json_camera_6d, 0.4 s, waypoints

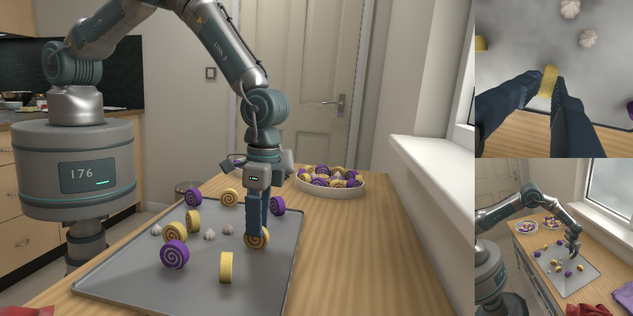R 44 146 641, -4 97 23, 32 -21 93, 19. Base. Camera 335, 3 -97 -23
{"arm": {"position": [0.044, 0.146, 0.641], "rotation": [-0.948, -0.112, 0.298, 0.316, -0.210, 0.925], "gripper": 0.019}, "base": [0.000, 0.000, 0.000]}

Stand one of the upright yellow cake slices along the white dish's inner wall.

{"arm": {"position": [0.046, 0.118, 0.642], "rotation": [-0.948, -0.108, 0.299, 0.316, -0.206, 0.926], "gripper": 0.019}, "base": [0.000, 0.000, -0.001]}
